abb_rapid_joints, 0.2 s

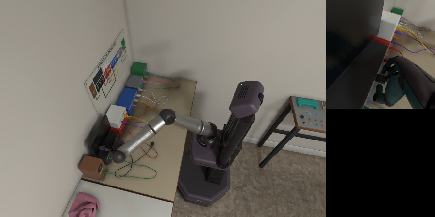R joints -20 54 33 59 111 -92 -28, 649 242 31, 42 -1 -91, 3 -100 3, 17, tips 16 25 106, 17 70 108, 6 45 70, -10 41 62, -22 40 56. Torso joints 509. Base. Camera 195 763 1220, 15 -61 -78, -97 -23 0
MoveAbsJ [-20.4,54.2,33.3,58.9,110.7,-91.6,-28.0], vmax, fine, tool0;
g_MoveTo 17.5;
Set_thumb [15.7,24.7,106.2];
Set_index [17.3,69.5,107.6];
Set_middle [6.3,44.8,69.6];
Set_ring [-9.6,40.6,61.7];
Set_little [-21.8,39.8,55.6];
Set_torso [509.3];
Set_base [0.0,0.0,0.0];

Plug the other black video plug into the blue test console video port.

MoveAbsJ [-19.6,50.8,34.1,63.2,111.8,-92.1,-26.7], vmax, fine, tool0;
g_MoveTo 17.1;
Set_thumb [16.0,24.6,106.2];
Set_index [17.4,69.3,107.5];
Set_middle [6.3,44.1,73.1];
Set_ring [-9.7,40.3,63.8];
Set_little [-21.5,39.5,57.0];
Set_base [-0.1,0.0,0.0];
